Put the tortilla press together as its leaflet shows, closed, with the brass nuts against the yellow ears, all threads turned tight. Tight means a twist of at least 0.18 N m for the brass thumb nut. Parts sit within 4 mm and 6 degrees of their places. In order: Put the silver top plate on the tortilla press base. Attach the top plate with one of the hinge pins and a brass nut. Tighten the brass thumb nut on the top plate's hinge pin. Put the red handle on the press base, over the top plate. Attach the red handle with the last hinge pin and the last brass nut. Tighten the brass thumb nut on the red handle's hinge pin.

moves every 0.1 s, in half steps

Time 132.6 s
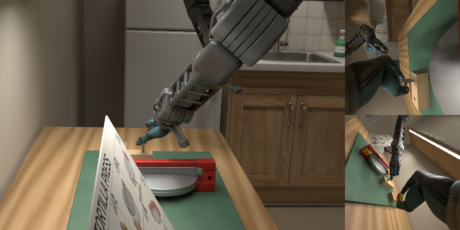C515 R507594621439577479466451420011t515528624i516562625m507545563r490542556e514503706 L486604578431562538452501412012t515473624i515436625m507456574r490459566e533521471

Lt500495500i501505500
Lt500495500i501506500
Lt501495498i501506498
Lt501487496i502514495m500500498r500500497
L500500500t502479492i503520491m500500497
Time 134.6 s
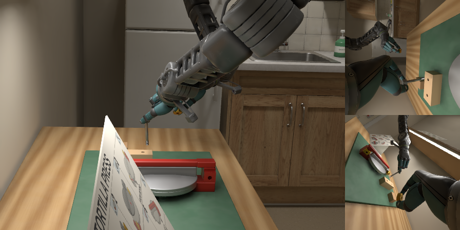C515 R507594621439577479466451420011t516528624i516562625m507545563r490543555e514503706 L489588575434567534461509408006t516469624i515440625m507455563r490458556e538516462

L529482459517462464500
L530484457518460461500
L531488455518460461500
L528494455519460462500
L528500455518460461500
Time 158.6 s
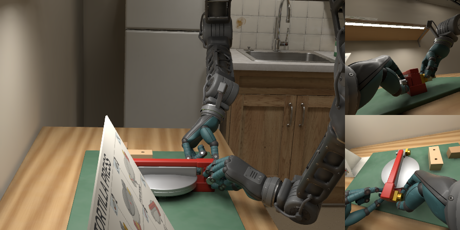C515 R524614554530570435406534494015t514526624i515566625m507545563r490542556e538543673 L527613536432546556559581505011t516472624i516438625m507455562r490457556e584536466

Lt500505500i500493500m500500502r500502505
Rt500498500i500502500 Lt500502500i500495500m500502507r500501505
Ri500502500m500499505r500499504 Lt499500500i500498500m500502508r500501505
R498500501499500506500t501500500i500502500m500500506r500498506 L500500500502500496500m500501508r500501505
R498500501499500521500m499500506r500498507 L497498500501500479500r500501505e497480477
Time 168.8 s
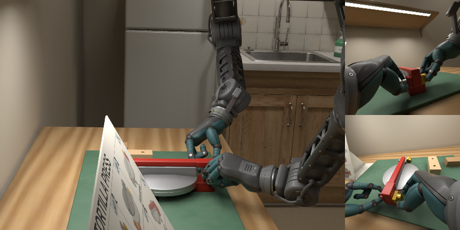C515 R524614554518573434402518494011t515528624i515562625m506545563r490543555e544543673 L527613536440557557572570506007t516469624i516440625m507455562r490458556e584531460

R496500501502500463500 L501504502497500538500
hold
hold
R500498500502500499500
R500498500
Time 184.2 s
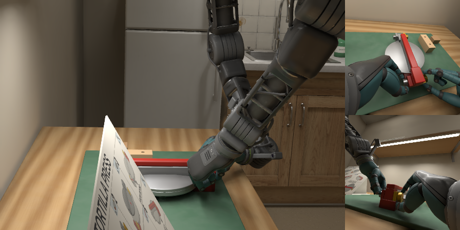C515 R525614554445543429441419496016t515525624i515568626m506543574r490540566e543552649 L526614536523574562593465507011t515472624i515435626m506457574r490460566e560507446

Ri500495500 Lt500495500i501506500
Rt500503501i500494500 Lt500498500i501506500
Lt500499500i500502500
Rt500504500i500499499 Lt501492498i501509497m500500499r500500499
Rt501505498i501494498 Lt501484495i502515494m500500497r500500497
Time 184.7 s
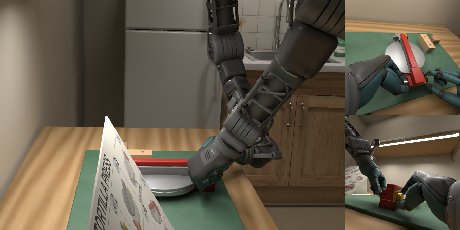C515 R525614554445544429441419496012t515527625i515565626m506544574r490540566e543552649 L526614536523574562593465507007t515470625i515440626m506457574r490460566e560507446

Rt501512496i502486496m500500498r500500498 Lt502479493i503519492
Rt502517495i503481494m500500497r500500497 Lm500500497r500500497
Rt501510498i502488497m500500497 Lt502480493i504519493m500500497r500500497
R500498500501500489500t500508498i501491498m500500497r500500497 L501500502499500511500m500500497
R498498501502500470500m500500497r500500497 L504498502498500530500m500500497r500500497
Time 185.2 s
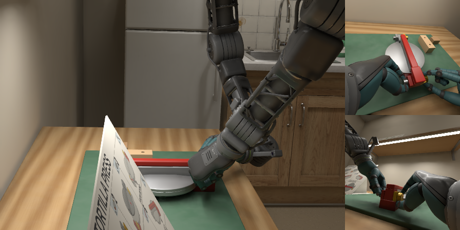C515 R525614554448547429437423496011t515528624i515563626m506544570r490541562e543551651 L526614536519576562595470507006t516469624i518440626m506457569r490460561e562508446

R497496500502500458500t501509498m500500497 L505496504499500544500
R496496501504500454500m500500497r500501497 L507498502498500547500i501520492m500500497r500499497e602538514
R494496499504500454500t502511497i502489496m500500497 L506498501496500546500
R494496499504500454500t501513497i502487496m500500497r500501497 L506500501497500548500m500500497r500499498e549526517
R493498501503500449500t501511497i502490497m500500497r500501497 L507500499496500554500
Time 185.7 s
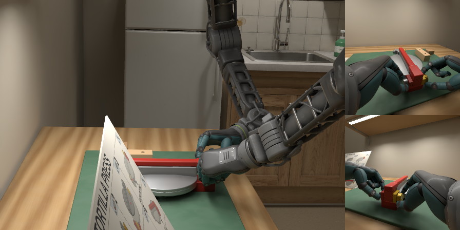C515 R525614554473567431410457494011t515528624i515563625m506544565r490542558e542548663 L526614536485579560599513508006t516469624i517440626m507456565r490459557e584517449

R493498501504500441500t501509498i501492498m500500497 L508500501495500562500
R491498502505500438500m500501498r500501498 L510500503495500565500m500499498r500499499
R491498502505500438500t501511497i501489497e517480532 L508502501496502564500e490546536
R492498499504500441500t501513496i502487496r500501500e527482522 L507504502497502561500
R493498501504500444500t501516495i502484495 L507504502496500559500
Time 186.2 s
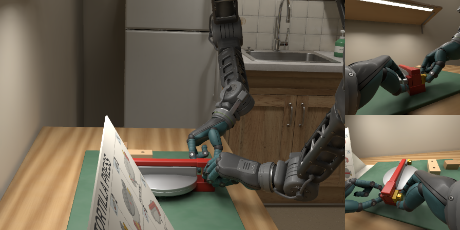C515 R524614554513574434401511493011t515528624i515563625m507545563r490543556e545543672 L527614536445560557576564506006t516469624i517440626m507455563r490458556e585528458

R493500501502500448500t502518495i503483494 L506504501496500554500
R494500499502500458500t502520494i503481493 L503502500496500541500
Rt503520494
L501500502499500506500t501486496i501514495m500499500r500499499
Lt501488497i501512496
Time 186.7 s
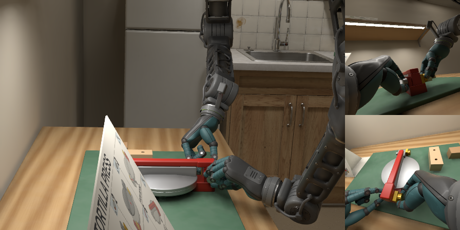C515 R524614554530570435406534494011t514528624i515563625m507545563r490543556e538543673 L527613536431546556559581505007t516469624i516440625m507455562r490457556e583536466

L500500500t501490498i501511497
Lt501491498i501509498
Rt502511497i502489497 Lt500495499i500505499
Rt500501500i500499500 Lt500499500i500501500
Rt500498500i500502500 Lt500502500i500499500
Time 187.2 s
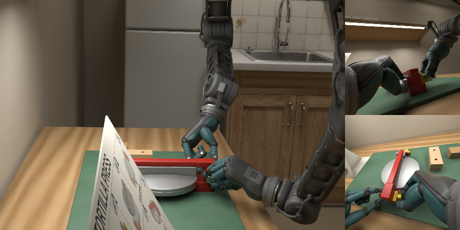C515 R524614554530570435406534494012t515527624i515564626m507545563r490543556e538543673 L527613536432546556559581505009t516470625i515439626m507455562r490457555e583536466

Rt500496500i500504500 Lt500504499i500496499
Rt500495500i500506500m500500502r500499502 Lt500505499i500493499m500500502r500501502
Rm500498504r500498506 Lm500501503r500501505
Rt500499500m500500506r500497507 Lt500501500i500497500m500502507r500501505
Rm500500506r500498506 Lm500500506r500501505
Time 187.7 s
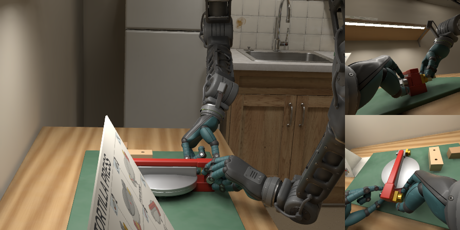C515 R524613554530570435406534494020t514523624i515571626m507544568r490541562e538543674 L527613536432546556559581505016t516475624i515432625m507456568r490458560e583536466

R501500502499500508500m500500506r500499504 L500500500500500490500m500500506r500501505
R503500500498500527500m500499504r500500503 L497498500502500473500m500500502r500501505
R507500499498500542500m500499503e558496493 L496496498504500456500m500500502r500501504e506460455
R508500501498500552500e537500489 L495496496504500446500m500500502r500501502
R508502501496500556500e499508486 L493496498504500444500
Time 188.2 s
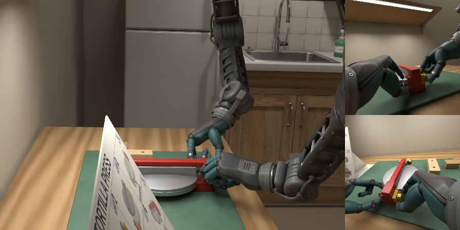C515 R524614555506575434400502493019t514523624i515571626m507543573r490540566e547542672 L527614536451565558582557506016t515475624i516432625m507456572r490460566e585528458

R507500499496500559500e470518478 L492496499504500441500
R507500499494500561500e468522469 L492496499504500441500m499500502
R504500499495500562500 L490496497503500439500
R507502499494500558500 L493498498504500444500
R507502499495500552500 L494498502506500449500e472474481
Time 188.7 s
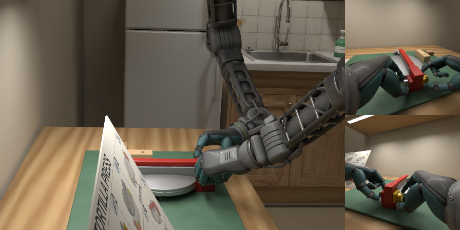C515 R525614555468564430413450494019t514523624i515571626m507543573r490540566e542547664 L526614536490579560599507508015t515475624i516432625m506456574r490460566e586517450

R504504499496500546500 L494500502504500454500e437472478
R503504500497500545500 L490500500504500454500i499500500
R504504499497500545500 L493502498503500452500
R504504499498500542500 L496502498503500455500e387456495
R502504499498500527500 L498502497501500472500
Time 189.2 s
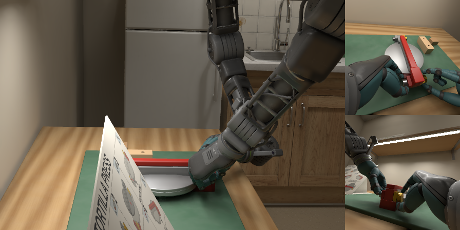C515 R525614554446544429440420496019t514523624i515571626m507543573r490540566e543552651 L526613536522575563594467507016t515475624i515432625m506456574r490460566e564509446

hold
Rt501500500
hold
hold
Ri500497499 Li500501500
Rt500504500i500493499 Lt499496500i500505500
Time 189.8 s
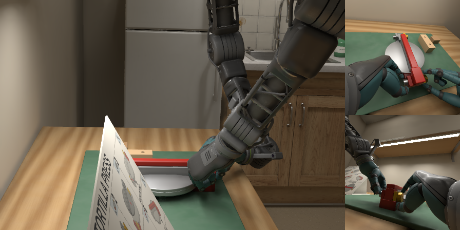C515 R525614554445543429441419496018t515523624i515570626m507543573r490540566e543552649 L526614536523574563593465507015t515475624i515432625m506456574r490460566e560507446

Ri500494500
Rt500504500 Li500505500
Rt500504500i500496500 Lt500497500i500505500
Rt500499500i500498500 Lt500497500i500505500
Rt501505499i501493498r500500499 Lt500501500i500502500
